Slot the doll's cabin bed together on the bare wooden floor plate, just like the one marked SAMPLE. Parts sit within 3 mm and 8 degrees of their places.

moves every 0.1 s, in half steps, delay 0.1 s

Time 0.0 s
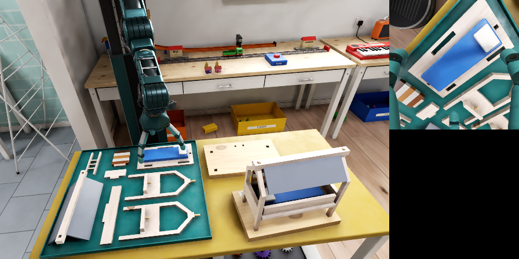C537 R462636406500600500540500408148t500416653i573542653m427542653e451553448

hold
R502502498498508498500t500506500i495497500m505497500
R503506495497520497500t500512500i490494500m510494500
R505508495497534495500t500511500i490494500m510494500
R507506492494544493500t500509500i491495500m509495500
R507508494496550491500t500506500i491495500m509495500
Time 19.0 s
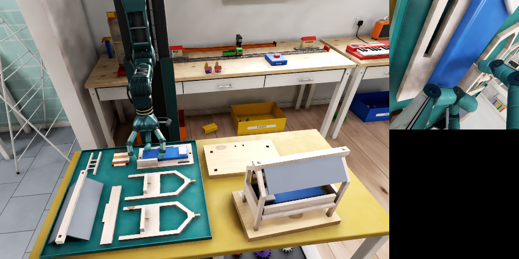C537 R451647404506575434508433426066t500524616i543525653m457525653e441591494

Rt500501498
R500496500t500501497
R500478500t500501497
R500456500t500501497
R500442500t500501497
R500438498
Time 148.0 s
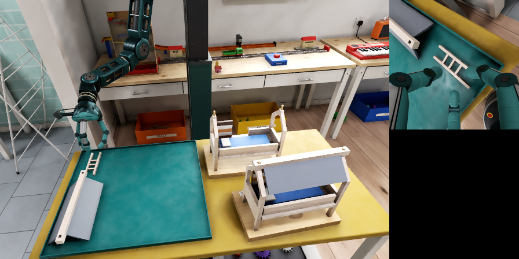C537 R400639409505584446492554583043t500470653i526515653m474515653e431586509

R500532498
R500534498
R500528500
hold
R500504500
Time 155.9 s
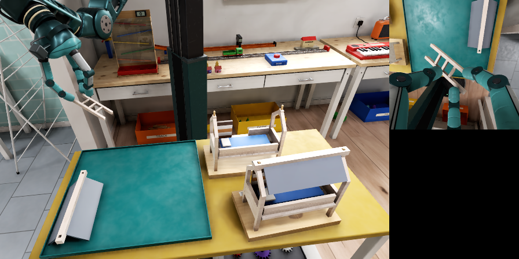C537 R420569380514599492408516537035t500470653i521512655m479512655e416546448

B562500500
B563500500
B560500500
B556500500
B550500500
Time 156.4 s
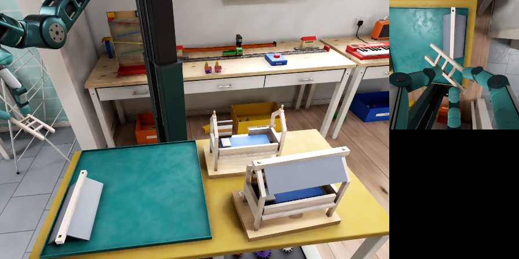C537 R390569363515599493408516537035t500470653i521512655m479512655e387546431

B541500500
B530500500
B517500500
B506500501
B500500506
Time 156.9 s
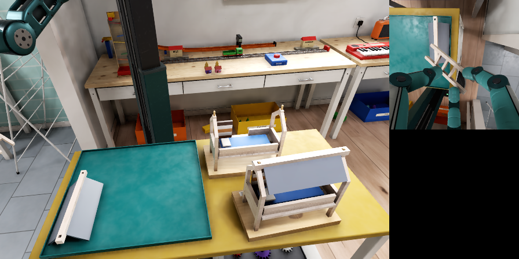C537 R374570354515599493409517537035t500470653i521512655m479512655e369546421

B499500514
B500500523
R499502496 B500500532
B500500540
B500500547
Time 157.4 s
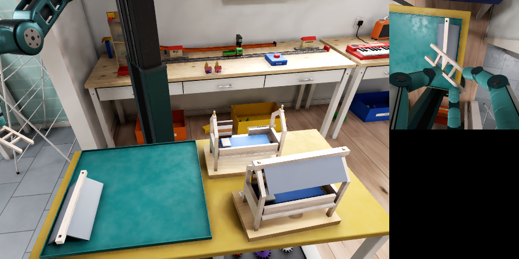C537 R388569352515599494406516529035t500470653i521512655m479512655e375546419

B500500554
R505498503 B500500560
B500500566
B500500571
R500500498 B500500574
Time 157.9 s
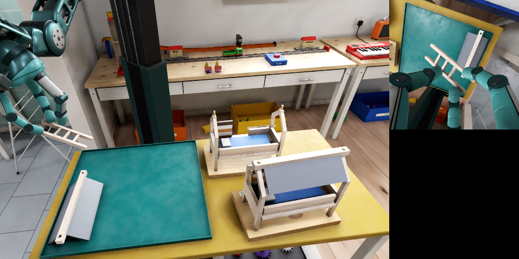C537 R423569351516599497402516507035t500470653i521512655m479512655e394546413

B500500577
B500500580
B500500581
B500500581
B500500580
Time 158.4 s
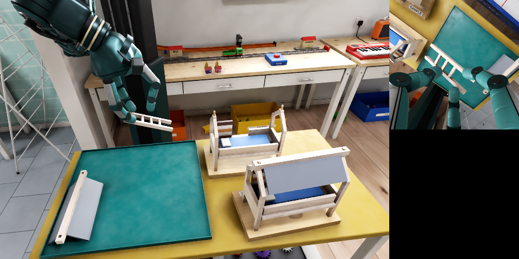C537 R468569362516599502404516478035t500470653i521512655m479512655e421545412

B500500578
B500500576
B500500573
B500500568
B500500563
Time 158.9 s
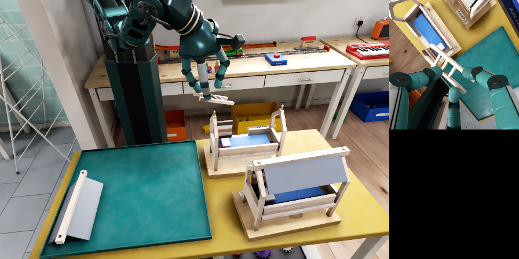C537 R506569384515599507414516451035t500470653i521512655m479512655e448545419

R498500500 B500500556
B500500550
R498500498 B500500542
B500500535
R498500498 B500500527
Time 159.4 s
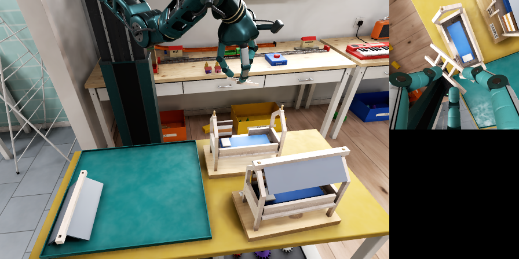C537 R527569405513599510426516435035t500470653i521512655m479512655e464546429

B500500518
R497500497 B500500509
hold
R498498498
hold
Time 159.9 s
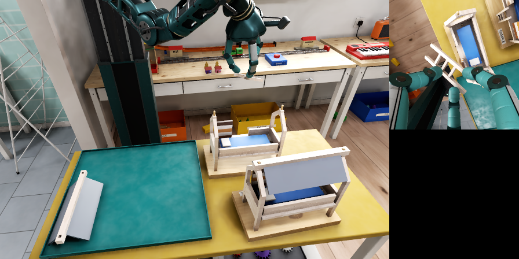C537 R531569410513599510429516432035t500470653i521512655m479512655e468545432

hold
hold
R507518503491492506500
R513538505482482512500
R519554510474474514500
R519564512467470516500
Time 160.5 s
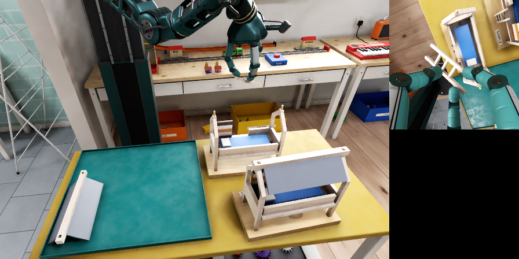C537 R532573410508600505433509426035t500470653i521512655m479512655e471545434

R514572517461466519500
R506576519457462520500
R498578521457460520500
R495576522459458517500
R493576522459458517500
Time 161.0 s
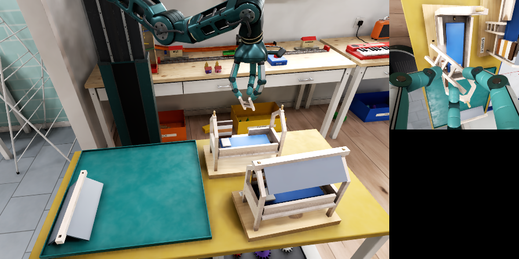C537 R535593413494595469463469412035t500470653i521512655m479512655e476551447

R491578523458458515500
R494572520459462511500
R496566517462466506500
R497558513470474503500
R498552509479480498500
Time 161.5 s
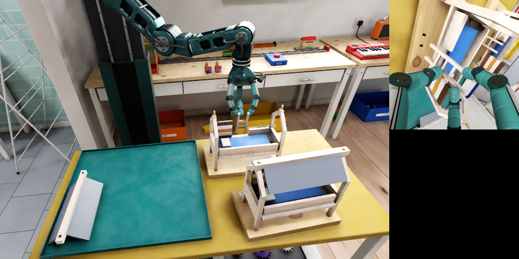C537 R534613418502576435501435424035t500470653i521512655m479512655e471565463

R501546504489488498500
R500540502
R500524500
R500508500500500500500
hold
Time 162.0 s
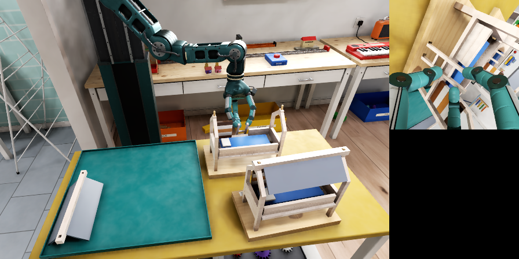C537 R534624419508569428508427432035t500470653i521512655m479512655e467570467

hold
hold
R500502492
R501504485
R501506485
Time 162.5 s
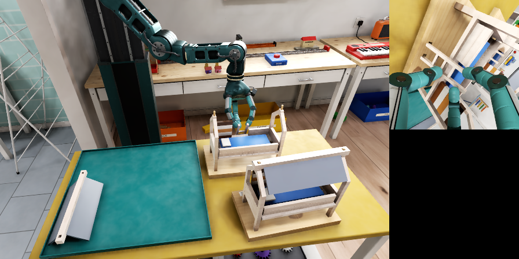C537 R534625419508568428508427432035t500470653i521512655m479512655e467570467

R500506490
R501504494
hold
R500500500
hold
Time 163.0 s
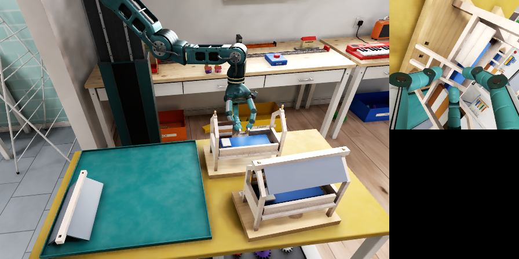C537 R534626416508569428508427432035t500470653i521512655m479512655e468569466

R500500500498500500500
R498496511492500500500
R497490521485500497500
R497486523481500496500
R497482521477502497500
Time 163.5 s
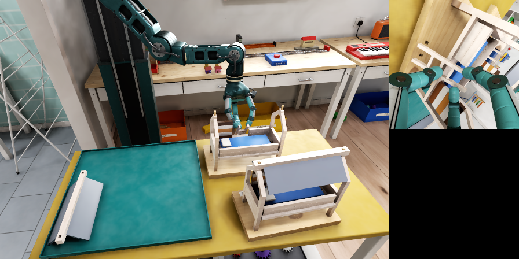C537 R534624419509563423507422438035t500470653i521512655m479512655e466571469

R498480519472500496500
R500480516469500497500
R499480513469502497500
R498480511469500497500
R499482506472500496500
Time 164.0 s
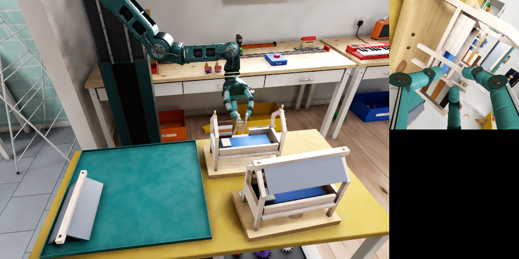C537 R533618423510539408504408461035t500470653i521512655m479512655e463574476

R499484504477500497500
R500486502479500498500
R500488500481500498500
R500488500485500497500
R500492500489500498500
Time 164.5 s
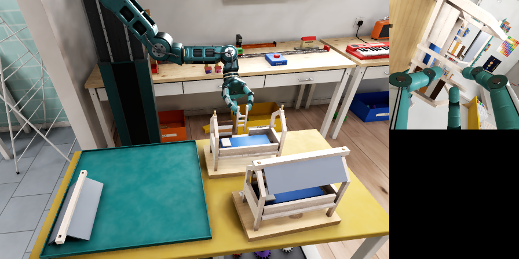C537 R533613423510519402502402481035t500470653i521512655m479512655e462575480

R500494500489500498500
R500494500491500498500
R500496500496500499500
hold
hold
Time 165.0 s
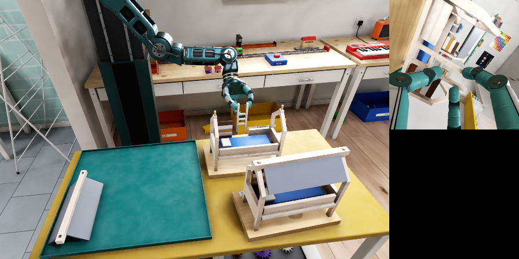C537 R533612423511512401500401488035t500470653i521512655m479512655e462575481

hold
R498510500e500510500
R498526500e500526500
R500542500e500538500
R502548500e502540500
R502548498e502540500
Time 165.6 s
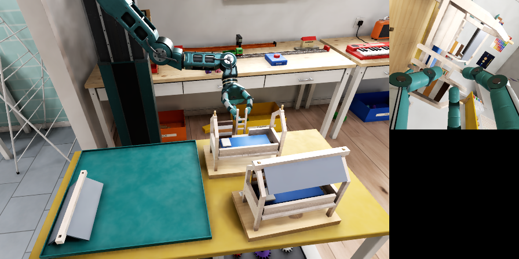C537 R533619423511512401500401488035t500470653i521512655m479512655e462580481

R500542500e500540500
R498530500e498542500
R498512500e496528501
Re498510500
hold
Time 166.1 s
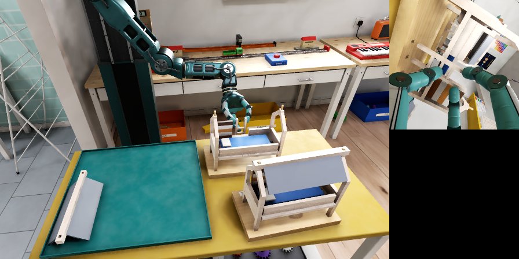C537 R533626423511512401500401488035t500470653i521512655m479512655e462590481

hold
hold
R500508498
R500514498
R500512498
R500504500
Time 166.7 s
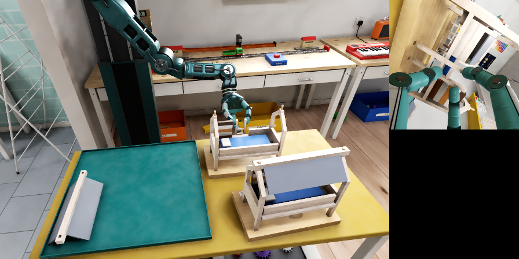C537 R533628423511512401500401488035t500470653i521512655m479512655e463590481

hold
hold
R498502500
R498508500
R498510500
R500506502
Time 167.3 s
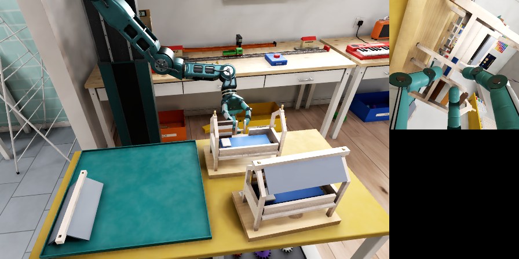C537 R533629423511512401500401488035t500470653i521512656m479512655e463590481

hold
R500500500
hold
hold
R501504496
R501506494
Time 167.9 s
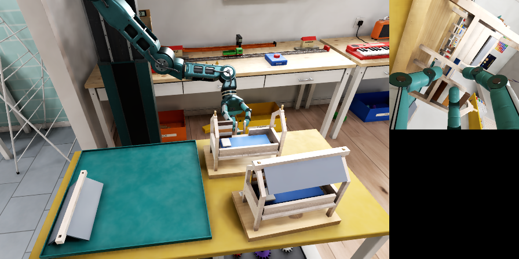C537 R533630423511512401500401488035t500470653i521512656m479512655e463590481

R501508494
R501510496
R502510498
hold
hold
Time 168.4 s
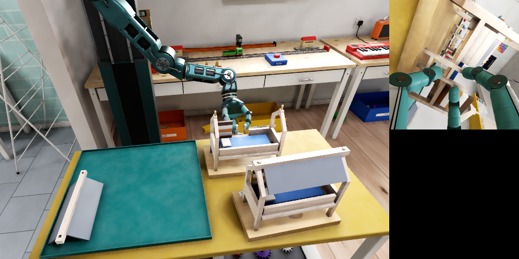C537 R533633422511512401500401488035t500470653i521512656m479512655e464589480

hold
Ri505503500m495503500
Ri504502499m496502499
hold
Ri504502499m496502499
Ri504502499m496502499
hold
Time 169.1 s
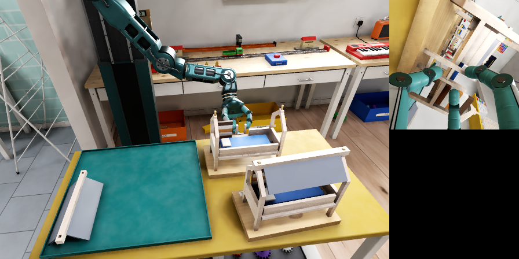C537 R533633422511512401500401488042t500470653i525514654m475515654e464589480

Ri503502499m497502499
Ri502501499
hold
hold
hold
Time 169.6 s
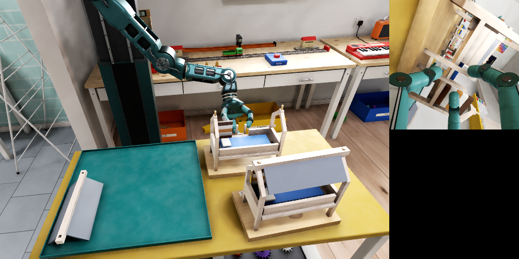C537 R533633422511512401500401488047t500470653i528516653m471517653e464589480

R498488509
R496474519
R495466526
R495466526
R497478515
